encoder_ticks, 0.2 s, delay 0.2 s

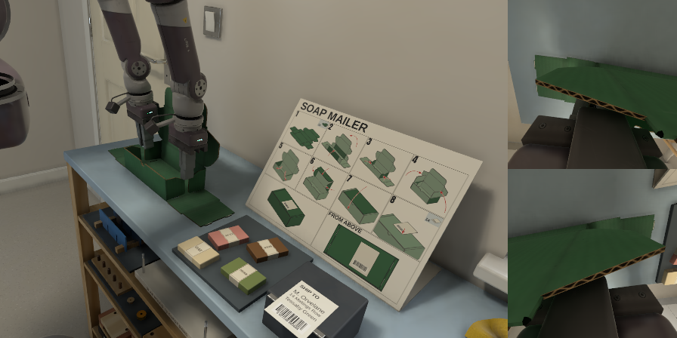R joints -12 51 30 79 0 20 12, 465 -103 64, 1 0 -100, 0 -100 0, 0. L joints -10 50 29 83 -5 11 13, 479 122 64, 11 0 -99, -3 -100 0, 16. Torso joints 813. Base. Camera 0 -763 479, 66 62 -43, 72 -69 11
1911,2625,2386,2948,2045,2276,2189,0,1939,2622,2374,2995,1991,2178,2195,16,813,0,0,2048

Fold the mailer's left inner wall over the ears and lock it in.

1912,2641,2386,2937,2047,2272,2187,0,2063,2595,2363,3020,2052,2230,2015,0,812,0,0,2048
